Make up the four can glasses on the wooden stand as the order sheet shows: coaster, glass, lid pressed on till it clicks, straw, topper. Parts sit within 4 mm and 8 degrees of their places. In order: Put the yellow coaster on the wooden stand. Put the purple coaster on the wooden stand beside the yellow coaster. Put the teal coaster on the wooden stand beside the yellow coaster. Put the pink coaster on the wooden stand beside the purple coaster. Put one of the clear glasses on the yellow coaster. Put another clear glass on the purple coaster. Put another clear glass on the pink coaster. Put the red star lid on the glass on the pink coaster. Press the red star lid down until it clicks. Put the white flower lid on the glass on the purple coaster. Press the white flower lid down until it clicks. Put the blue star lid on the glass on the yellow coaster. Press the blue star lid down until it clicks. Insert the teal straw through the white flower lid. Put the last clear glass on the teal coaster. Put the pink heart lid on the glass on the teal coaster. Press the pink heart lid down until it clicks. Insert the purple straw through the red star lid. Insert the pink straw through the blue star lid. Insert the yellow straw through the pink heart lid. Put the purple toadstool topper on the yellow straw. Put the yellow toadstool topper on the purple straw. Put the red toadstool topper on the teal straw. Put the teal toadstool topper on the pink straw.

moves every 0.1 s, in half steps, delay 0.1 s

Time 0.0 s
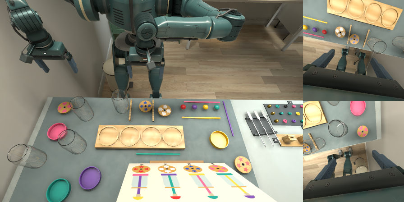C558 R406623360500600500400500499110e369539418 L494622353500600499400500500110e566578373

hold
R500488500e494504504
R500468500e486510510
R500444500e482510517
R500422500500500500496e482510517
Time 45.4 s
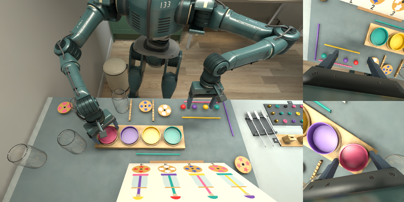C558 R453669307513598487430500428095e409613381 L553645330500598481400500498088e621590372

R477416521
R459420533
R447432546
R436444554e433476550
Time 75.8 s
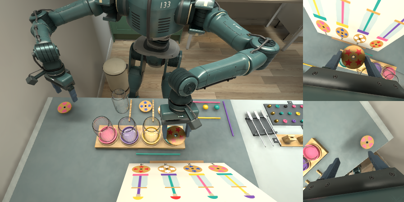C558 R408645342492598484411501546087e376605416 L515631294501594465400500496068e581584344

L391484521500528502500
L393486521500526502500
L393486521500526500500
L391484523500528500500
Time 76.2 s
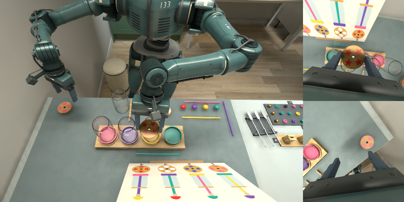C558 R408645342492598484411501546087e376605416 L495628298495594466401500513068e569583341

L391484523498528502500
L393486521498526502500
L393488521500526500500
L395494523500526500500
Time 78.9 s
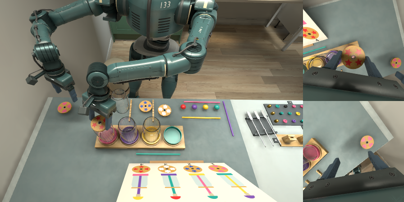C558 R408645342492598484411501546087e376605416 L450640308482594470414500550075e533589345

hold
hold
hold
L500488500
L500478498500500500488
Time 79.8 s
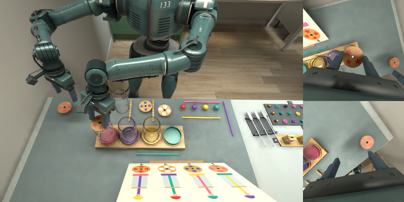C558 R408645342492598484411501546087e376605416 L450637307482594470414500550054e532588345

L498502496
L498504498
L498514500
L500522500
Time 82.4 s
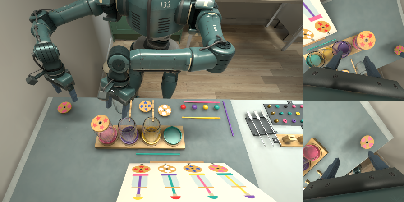C558 R408645342492598484411501546087e376605416 L469630317482595474418500557067e554584341

L600518555508512494500
L600520555508512494506
L600528555508510494500
L596538553508510496505
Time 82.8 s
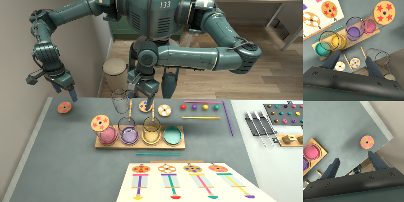C558 R408645342492598484411501546087e376605416 L490634329484597480423501563079e575586342

L587552550506510496500
L581566544506508496503
L565582536506506496500e557528528
L551594529504506496500e545536525
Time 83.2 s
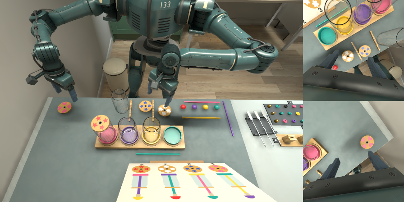C558 R408645342492598484411501546087e376605416 L509644339485598484427500568087e593591348

L535602519e525542517
L522600513502502498500e512544512
L512582508
L504558502
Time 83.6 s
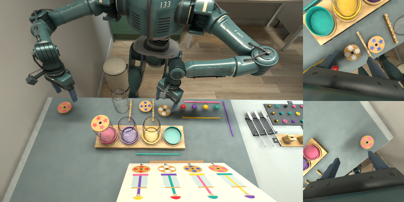C558 R408645342492598484411501546087e376605416 L518667343487598487429500571087e599601352

L500530500
L500510500
hold
hold
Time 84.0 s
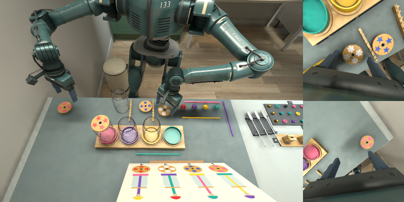C558 R408645342492598484411501546087e376605416 L518673343487598487429500571087e599603353

L500514500500500500497
L500526500
L500528500500500500496
L500522500
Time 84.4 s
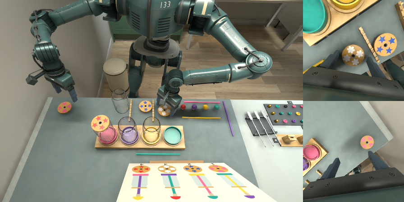C558 R408645342492598484411501546087e376605416 L518677343487598487429500571080e598605353

hold
L500504500
hold
L500500500500500500478
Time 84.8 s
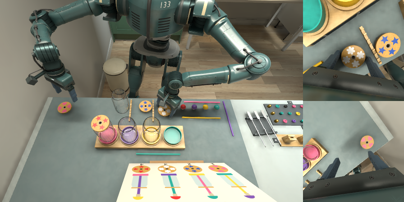C558 R408645342492598484411501546087e376605416 L518679343487598487429500571080e598606353

hold
hold
hold
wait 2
L500478500
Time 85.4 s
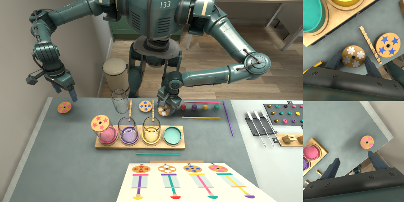C558 R408645342492598484411501546087e376605416 L518679343487598487429500571068e598606353

L500454500
L500428498
L500410498
L498398498
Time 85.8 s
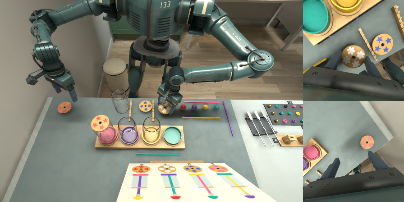C558 R408645342492598484411501546087e376605416 L518670343487598487429500570068e599602353

L496398496
L486402488500496500500
L475406479500490500500e472450485
L459416465500484500500
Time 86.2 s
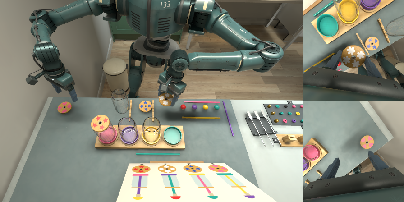C558 R408645342492598484411501546087e376605416 L516646342487598486428500569068e598590351

L447430454500482500500
L436450444500478500500
L428466438500474500500
L424482434500474500500
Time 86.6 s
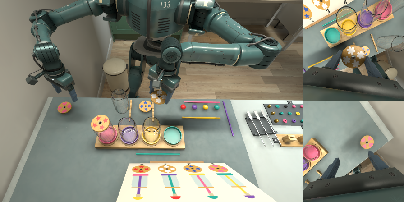C558 R408645342492598484411501546087e376605416 L506633333489598485420500560068e587584346

L422492432498474500500
L422498432498472500500
L424500432498472500500
L426506434498474500500
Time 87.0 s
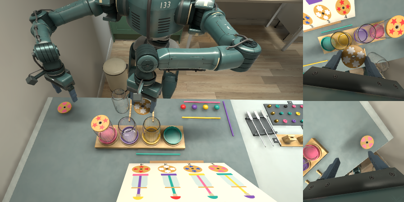C558 R408645342492598484411500546087e376605416 L487630318493599484408500540068e563582341

L432514440498476500500
L457528461498484502500
L483536482
L498526494
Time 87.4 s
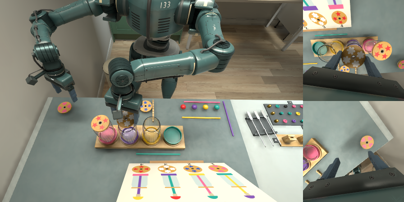C558 R408645342492598484411501546087e376605416 L475634308495599483404500526068e550585341

L500510498498500500500
hold
hold
L502502502
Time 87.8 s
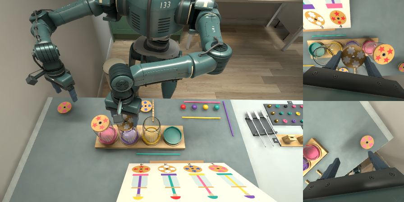C558 R408645342492598484411501546087e376605416 L475636307495598482403500526068e550585341

L502506502
L500510500
L500512500
L500514500
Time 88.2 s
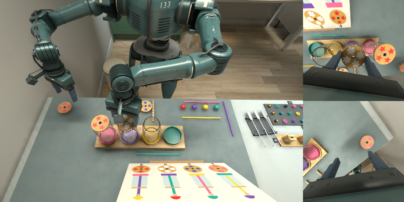C558 R408645342492598484411501546087e376605416 L475638308495598482404500526068e550586341

L500514500
L500510500
hold
hold
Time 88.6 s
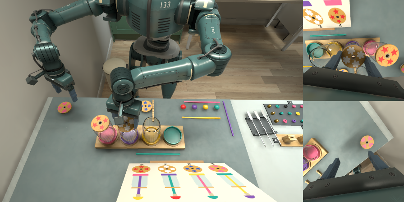C558 R408645342492598484411501546087e376605416 L476640308495598483404500526068e550587341

hold
L500498500500500500510
hold
hold
hold
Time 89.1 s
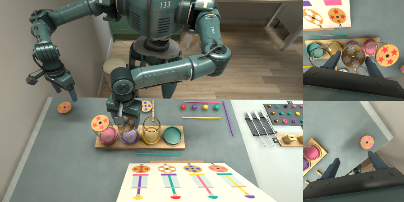C558 R408645342492598484411501546087e376605416 L476640308495598482404500526078e550587341

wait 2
L500490500
L500480498500500500487
L500484496
L498494496500500500476
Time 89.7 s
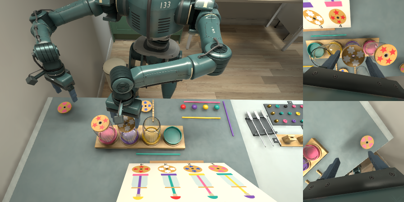C558 R408645342492598484411501546087e376605416 L476638307495598482404500526078e550586341

L498500494
L498500494500500500488
L500502494
L500506496
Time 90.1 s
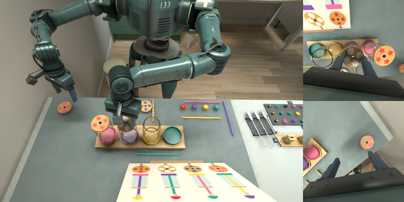C558 R408645342492598484411501546087e376605416 L475637306495598482404500526048e549586341

L500516498
L500524500
L500530500
L500538500
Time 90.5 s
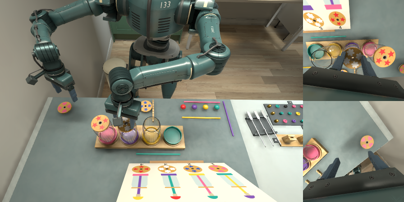C558 R408645342492598483411501546087e376605416 L475638306495598482404500526048e549587341

L500540500
hold
hold
L500524500
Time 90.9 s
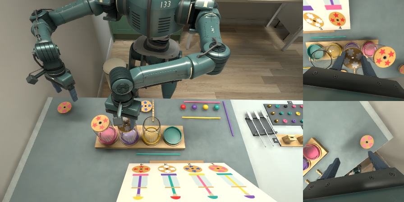C558 R408645343492598483411501546087e376605416 L475639306495598481403500526048e549587341

L500508500
L500494500
L500482500
L500480500
